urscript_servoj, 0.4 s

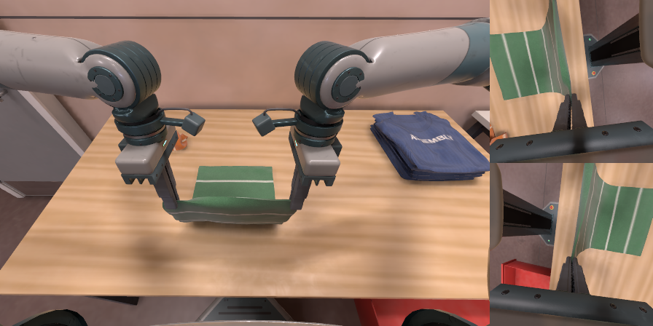R joints 102 33 -86 138 113 -87 16, 339 -109 1055, -17 0 -99, 99 -1 -17, 3. L joints 104 41 -90 140 114 -86 8, 342 157 1054, -17 0 -98, -98 1 17, 4. Torso joints 715. Base. Head 0 50. Camera 132 0 1435, 64 0 -77, 0 -100 0
servoj([1.7728, 0.5678, -1.5075, 2.4122, 1.9749, -1.5104, 0.2827]) # right
rq_move(250) # right
servoj([1.8216, 0.7106, -1.5686, 2.4466, 1.9903, -1.5054, 0.1366]) # left
rq_move(247) # left
set_torso([0.715])
set_base([0.000, 0.000, 0.0000])
set_head([-0.0012, 0.8737])

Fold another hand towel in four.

servoj([1.7694, 0.5699, -1.5092, 2.4091, 1.9732, -1.5117, 0.2776]) # right
rq_move(252) # right
servoj([1.8204, 0.7087, -1.5686, 2.4406, 1.9923, -1.5069, 0.1325]) # left
rq_move(255) # left
set_base([0.000, 0.000, 0.0002])
